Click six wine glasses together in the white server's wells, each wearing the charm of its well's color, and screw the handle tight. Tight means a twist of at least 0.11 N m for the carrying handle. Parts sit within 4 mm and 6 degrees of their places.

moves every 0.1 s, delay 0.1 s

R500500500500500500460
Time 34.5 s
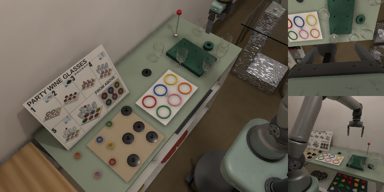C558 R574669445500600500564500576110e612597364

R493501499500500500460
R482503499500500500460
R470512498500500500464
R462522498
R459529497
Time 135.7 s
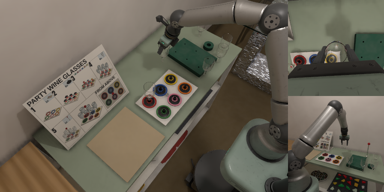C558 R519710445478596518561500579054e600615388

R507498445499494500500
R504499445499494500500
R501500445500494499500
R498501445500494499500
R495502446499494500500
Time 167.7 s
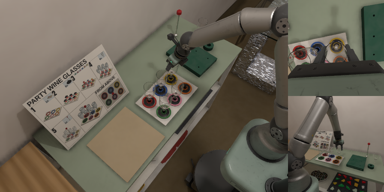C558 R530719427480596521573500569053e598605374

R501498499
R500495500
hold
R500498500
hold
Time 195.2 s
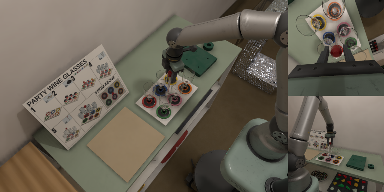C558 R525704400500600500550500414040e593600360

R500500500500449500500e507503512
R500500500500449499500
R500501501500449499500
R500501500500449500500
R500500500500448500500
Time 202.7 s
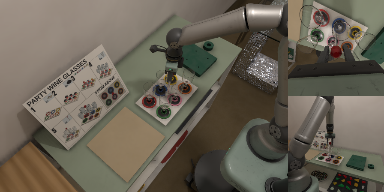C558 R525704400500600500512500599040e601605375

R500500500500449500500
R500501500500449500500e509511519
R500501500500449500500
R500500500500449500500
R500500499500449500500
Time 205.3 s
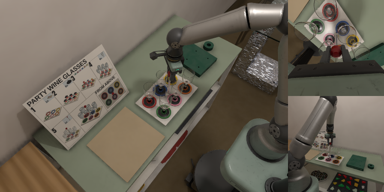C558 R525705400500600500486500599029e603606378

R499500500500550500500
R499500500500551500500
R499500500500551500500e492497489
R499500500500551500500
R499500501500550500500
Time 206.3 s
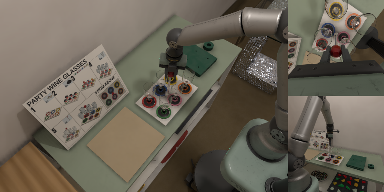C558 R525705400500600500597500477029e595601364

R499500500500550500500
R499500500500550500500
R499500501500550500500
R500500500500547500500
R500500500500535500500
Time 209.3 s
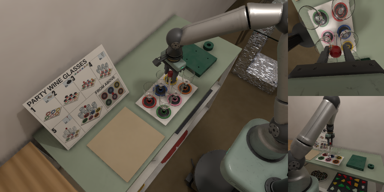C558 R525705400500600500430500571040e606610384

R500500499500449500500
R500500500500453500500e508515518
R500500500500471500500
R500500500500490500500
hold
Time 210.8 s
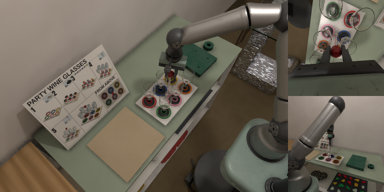C558 R525705400500600500406500535029e609613389

R499500500500552500500
R499500500500552500500
R499500500500551500500
R499500500500551500500e491492485
R499500500500552499500
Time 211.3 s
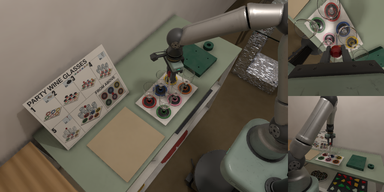C558 R525705400499600500478500597029e604607379

R499500500500552499500
R499500500500552500500
R499500501501551500500e493495488
R499500501501551500500
R499500501500551500500
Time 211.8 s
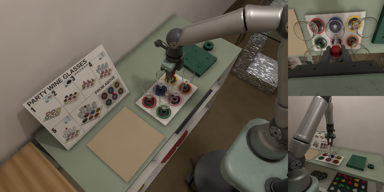C558 R525705400500600500569500572029e599603372

R499500500500551500500
R499500500500551500500
R499500501500551500500
R499500501501552500500e495498492
R499500501501551500500
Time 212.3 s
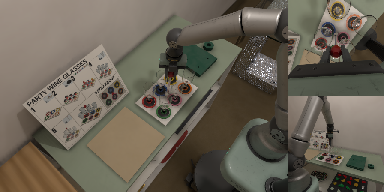C558 R525705400500600500598500482029e595601365

R499500501500551500500
R499500500500551500500
R499500500500551500500
R499500500500551500500
R499500500500549500500
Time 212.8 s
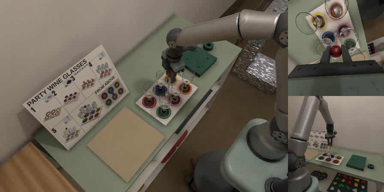C558 R525705400500600500540500408029e592600360

R499500500500536500500
R500500501500522500500
R501500501500511500500
hold
R500500500
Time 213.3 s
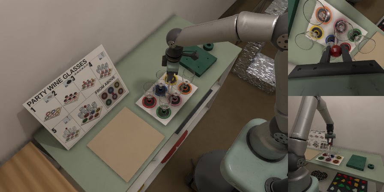C558 R525705400500600500493500400029e590600357

hold
R500500500500500500531
R500499500
R500496500
R500486500
R501476500e510495496
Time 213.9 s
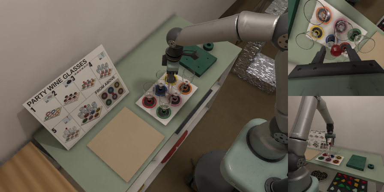C558 R525703400500600500493500400060e590600357

R504466497
R508460494
R518465486
R529474479
R534482475
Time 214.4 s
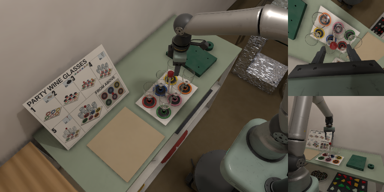C558 R531685395499600500493500400060e599595349

R534488474
R530495477
R523499482
R512501491
hold
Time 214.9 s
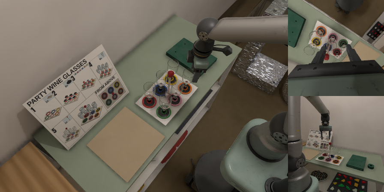C558 R547681384499600500493500400060e615589334

hold
hold
hold
hold
hold
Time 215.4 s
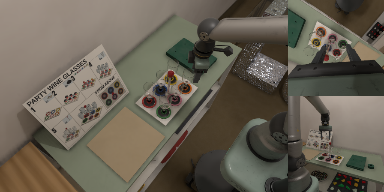C558 R547681384500600500493500400060e615589334

hold
hold
hold
hold
hold
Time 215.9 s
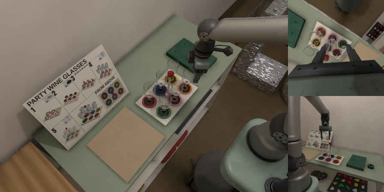C558 R547681384500600500493500400060e615589334

done
